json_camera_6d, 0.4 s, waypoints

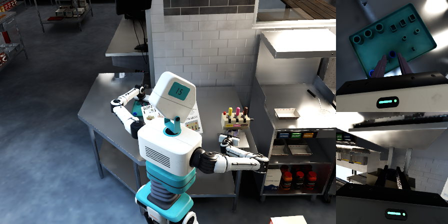R 467 131 2076, 40 -38 83, -91 -20 35, 30. L -171 -33 2428, 19 54 82, 92 19 -34, 40. Base. Camera 1397, -4 -83 -56
{"right": {"position": [0.467, 0.131, 2.076], "rotation": [-0.036, 0.902, 0.430, -0.915, -0.204, 0.349], "gripper": 0.030}, "left": {"position": [-0.171, -0.033, 2.428], "rotation": [0.343, -0.820, 0.457, 0.919, 0.192, -0.344], "gripper": 0.040}, "base": [0.000, 0.000, 0.000]}

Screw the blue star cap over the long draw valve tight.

{"right": {"position": [0.467, 0.129, 2.077], "rotation": [-0.011, 0.907, 0.422, -0.968, -0.115, 0.223], "gripper": 0.022}, "left": {"position": [-0.172, -0.033, 2.428], "rotation": [0.343, -0.820, 0.458, 0.919, 0.192, -0.344], "gripper": 0.040}, "base": [0.000, 0.000, 0.000]}
